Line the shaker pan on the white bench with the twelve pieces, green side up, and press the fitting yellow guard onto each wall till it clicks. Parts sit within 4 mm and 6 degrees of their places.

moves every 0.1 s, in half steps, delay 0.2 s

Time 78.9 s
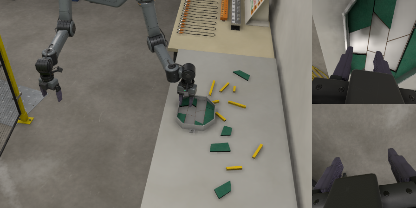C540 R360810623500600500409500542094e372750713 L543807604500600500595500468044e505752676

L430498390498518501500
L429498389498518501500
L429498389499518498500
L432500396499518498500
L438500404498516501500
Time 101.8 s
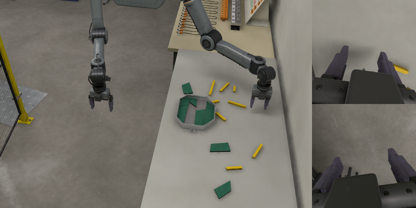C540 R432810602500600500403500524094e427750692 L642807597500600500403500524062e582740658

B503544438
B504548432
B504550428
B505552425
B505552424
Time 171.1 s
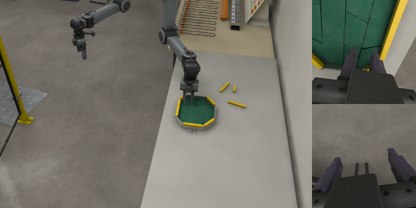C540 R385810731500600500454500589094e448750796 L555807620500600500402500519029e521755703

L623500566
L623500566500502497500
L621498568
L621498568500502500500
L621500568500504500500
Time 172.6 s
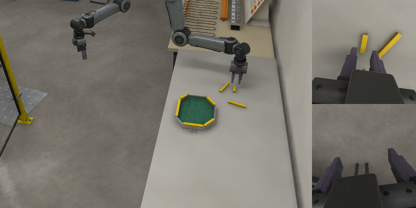C540 R385810731500600500454500589094e448750796 L622807657500600500403500523029e542753695

L500554500
L500554500
L500536500
L500516500499500498471
L500508497
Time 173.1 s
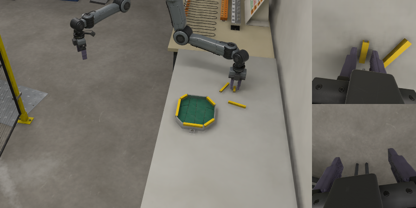C540 R385810731500600500454500589094e448750796 L622819657500600500403500522029e544753699

L500506500
hold
L500500500
hold
hold
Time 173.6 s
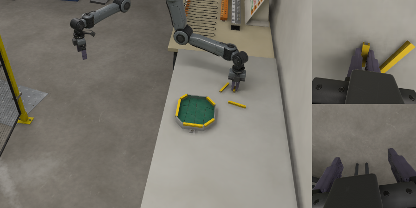C540 R385810731500600500454500589094e448750796 L622821657500600500403500523012e544753700

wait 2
L492474493500498500500
L479448481500494500500
L447438455501488502500
L419444433501480502500
L400468417501474502500
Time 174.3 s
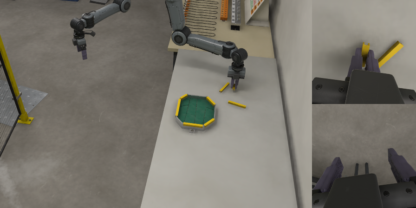C540 R385810731500600500454500589094e448750796 L618813654501600499402501519012e541753698

L394492409501474502500
L390500407500474500500
L389500405498472501500
L389500405498472501500
L390500404500474500500
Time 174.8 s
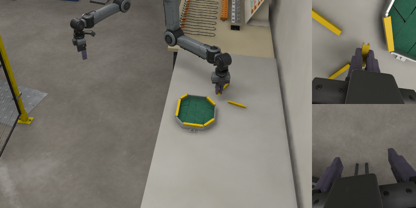C540 R385810731500600500454500589094e448750796 L587807627500600500400500492012e530755697

L392500406498474501500
L392500406498472501500
L389500405498472501500
L390500407498474501500
L399500413498476501500
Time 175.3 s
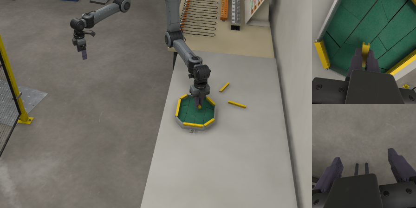C540 R385810731500600500454500589094e448750796 L559807603501600500405501468012e531754691

L413498425500478500500
L442498451500486500500
L471500474498492501500
L490502493
hold
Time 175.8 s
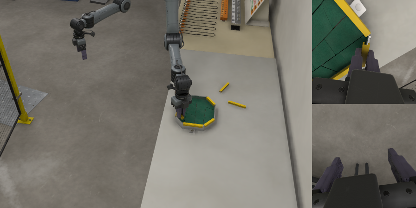C540 R385809731500600500454500589094e448750796 L536807583501600500413501450012e528749673

L500500500
hold
L500502500
L500514500
L500526500
L502528499
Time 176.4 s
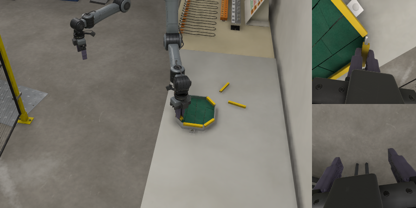C540 R385810731500600500454500589094e448750796 L535808583500600500413500450012e527748673

L500526500
L500520500
L500516500
hold
L500508500
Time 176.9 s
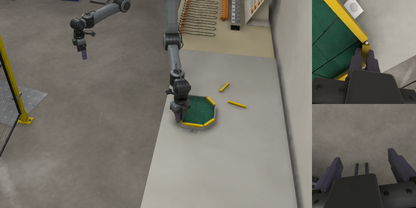C540 R385809731500600500454500589094e448750796 L536814583500600500413500450012e527748672

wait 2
L500506500500500500517
L500504500
L500502500
hold
L500500500
L500494500
L501484502
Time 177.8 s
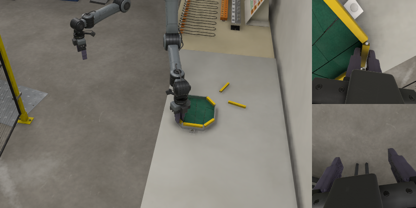C540 R385810731500600500454500589094e448750796 L535814583500600500413501450029e527748672

L507474502
L527470513500494500500
L553472525500488500500
L589484544500482500500
L617496558500478500500
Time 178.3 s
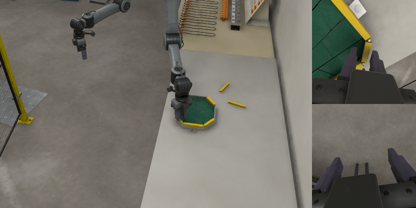C540 R385809731500600500454500589094e448750795 L540808585500600500415500447029e529749676

L630500566500474500500
L634500565500474500500
L634500565500474500500
L634500565502472499500
L636500567502472499500
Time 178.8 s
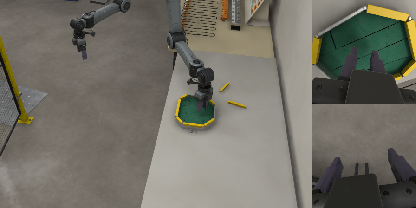C540 R385809731500600500454500589094e448750795 L570807600500600500427500431029e534751683

L633500564500474500500
L624500561500474500500
L608500553502478499500
L573500536500486497500
L537498517500492497500
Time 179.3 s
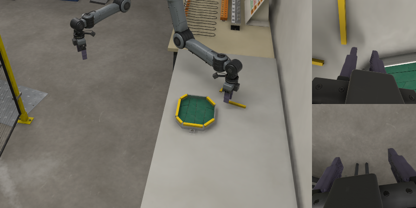C540 R385810731500600500454500589094e449750796 L610807620499600500449499414029e547749683

L510500507
hold
L500500500500500500500
hold
L500504497
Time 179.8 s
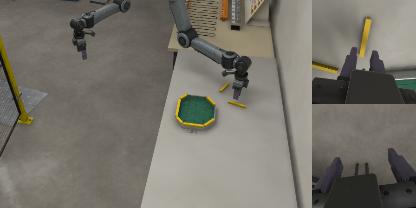C540 R385810731500600500454500589094e448750796 L617807624500600500454500411029e549748683

L503522498
L508540497
L509552496
L511554495e516492491
L508536497
L503516500500500500471
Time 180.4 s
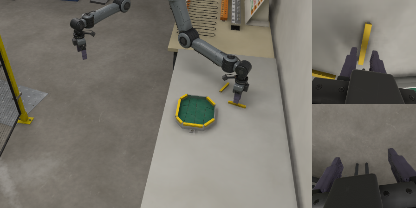C540 R385809731500600500454500589094e448750796 L619817623500600500454500411029e552747681

L500508500
L500506500
hold
hold
hold
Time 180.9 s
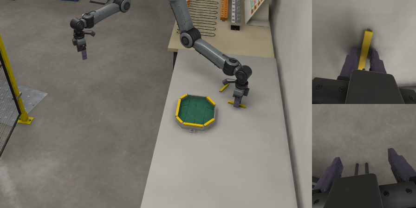C540 R385810731500600500454500589094e448750796 L620821623500600500454500411025e553746680

hold
hold
hold
L490474503500498500500
L474448504500496500500
L441440511500492500500
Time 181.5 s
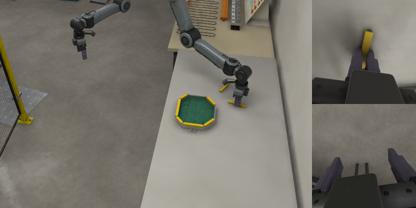C540 R385810731500600500454500589094e448750796 L619818623500600500455500411012e552747681

L411444518500486500500
L387468521501482502500
L376490524501482502500
L373500523501482502500
L373502523501482502500
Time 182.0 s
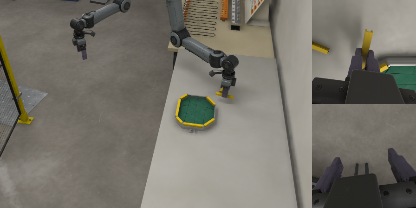C540 R385810731500600500454500589094e448750796 L594807627501600500467500406012e535754696

L382502522500482503500
L398500520498484501500
L431500514500490500500
L464502509501494502500
L488500501
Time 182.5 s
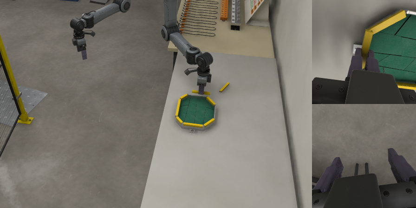C540 R385809731500600500454500589094e448750796 L565807633501600500481500402012e526755714

hold
L500500500
hold
hold
hold
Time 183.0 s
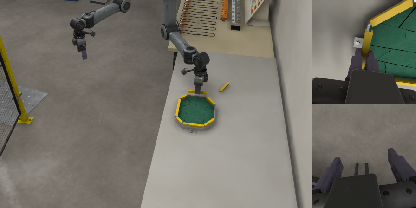C540 R385810731500600500454500589094e448750796 L564807633500600500482500402012e526755714

L500514500
L500528500
L499530498
L499524498
L500520500
L500516500
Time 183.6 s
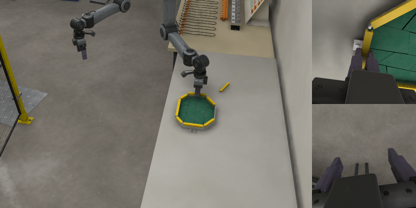C540 R385809731500600500454500589094e448750796 L563813633500600500482500402012e524755713

hold
hold
L500506500500500500517
L502504499
L502502499
hold
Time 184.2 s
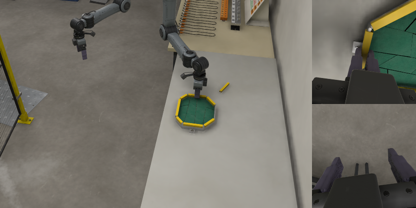C540 R385810731500600500454500589094e448750796 L563814633500600500482500402012e523755713

L502500499
L500494500
L502484503500498500500
L510474507500492500500
L533470521500476500500
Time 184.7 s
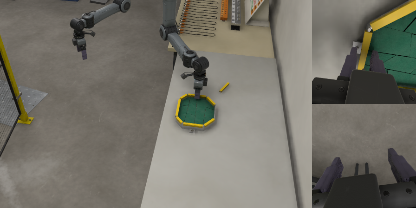C540 R385809731500600500454500589094e448750796 L564813633500600500483500402029e524755713

L559472536500458500500
L584484550500442500500
L597494558500430500500
L602498562500424500500
L603500563502424499500
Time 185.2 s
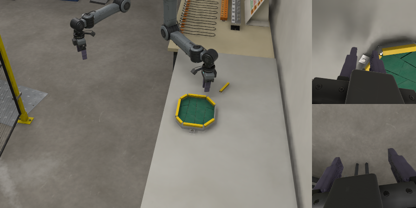C540 R385809731500600500454500589094e448750796 L582807644500600500527500404029e526755713

L596502561502430499500
L585500552500440500500
L556500533500460500500
L529500516502478499500
L510500507
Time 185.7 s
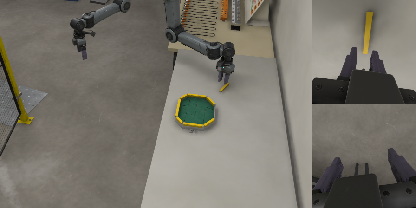C540 R385810731500600500454500589094e448750796 L604807658499600499575500434029e533755708

L502500503
hold
hold
L501522502
L504544505
L502554506
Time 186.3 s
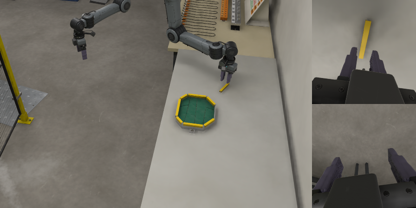C540 R385810731500600500454500589094e448750796 L607808660500600500579500439029e534755707

L502552506
L502536503
L501516502499500498471
L501508502
L500506500
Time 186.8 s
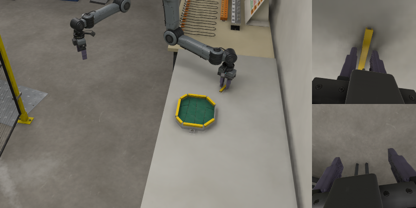C540 R385809731500600500454500589094e448750796 L607820661500600500579500439029e530755700

hold
hold
hold
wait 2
L497474490500498500500
L490446473500494500500
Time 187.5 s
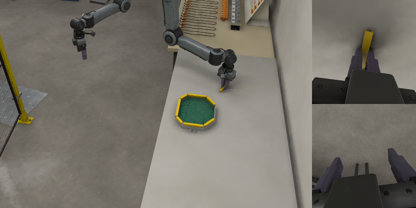C540 R385810731500600500454500589094e448750796 L607821661500600500579500439012e530755699

L478438437500486500500
L462444401501478502500
L452466374501474502500
L450490363498470501500
L447498360498470501500
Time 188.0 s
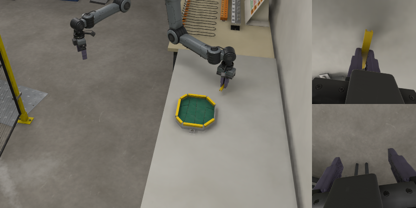C540 R385810731500600500454500589094e448750796 L601808644501600501586500450012e540754701

L449498362498470501500
L454498373499472498500
L459498389499476498500
L471498427498484501500
L484498462498492501500
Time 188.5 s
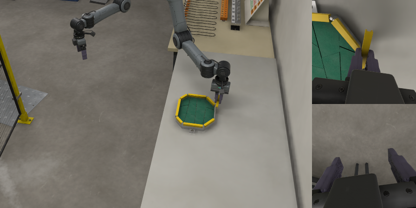C540 R385810731500600500454500589094e448750796 L589807610500600501596500474012e542749679

L496502488
hold
L500500500500500500500
hold
L500502500
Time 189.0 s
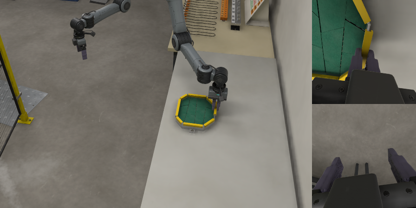C540 R385810731500600500454500589094e448750796 L584807599500600500598500482012e540745669

L500514500
L500526500
L500528500
L500524500
L500520500
L500516500
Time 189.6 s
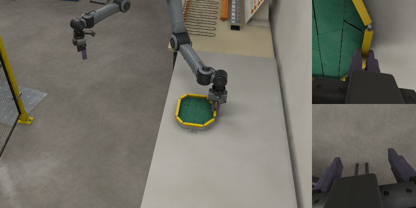C540 R385809731500600500454500589094e448750796 L584812599500600500598500482012e537744667

hold
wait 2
L500504500500500500517
L500502500
L500500500
hold
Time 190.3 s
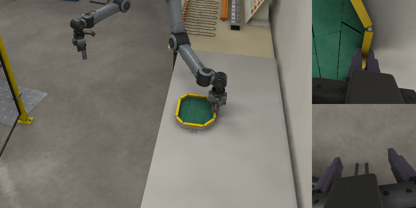C540 R385810731500600500454500589094e448750796 L584814599500600500598500482012e536744666

L499498498
L497492500
L494474505e509510523
L482454513
L456436525
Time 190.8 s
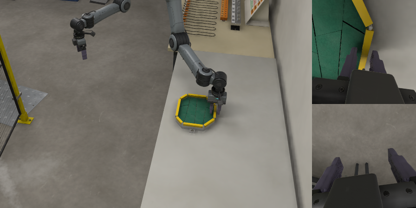C540 R385809731500600500454500589094e448750796 L584813599500600500598500482029e536744666

L426424537500500500540
L405420550500500500540e576510593
L397426556501500502540e559504591
L401444555502500503540e532504571
L414466545501500504540e512504553
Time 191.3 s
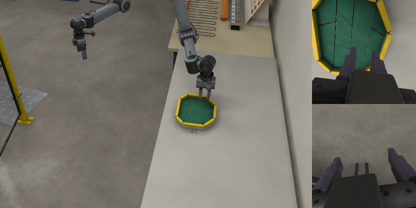C540 R385810731500600500454500589094e448750795 L563791610502600499598498482046e553749691

L442484530500500503534e499504533
L470496517e496504515
L488500507501500502500e498502504
Le497500500
hold
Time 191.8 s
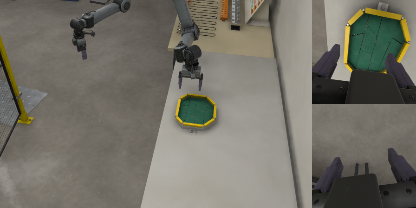C540 R385810731500600500454500589094e448750796 L550787617500600500598500482094e554750699

L500500500
hold
hold
hold
hold
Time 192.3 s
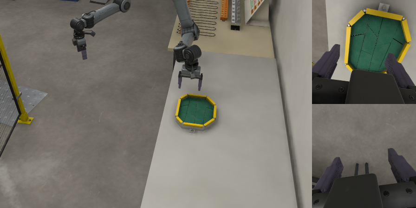C540 R385810731500600500454500589094e448750796 L550787617500600500598500482094e554750699

hold
hold
hold
hold
hold
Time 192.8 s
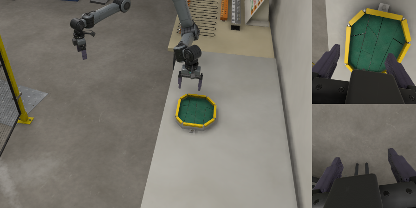C540 R385810731500600500454500589094e448750796 L550787617500600500598500482094e554750699

done
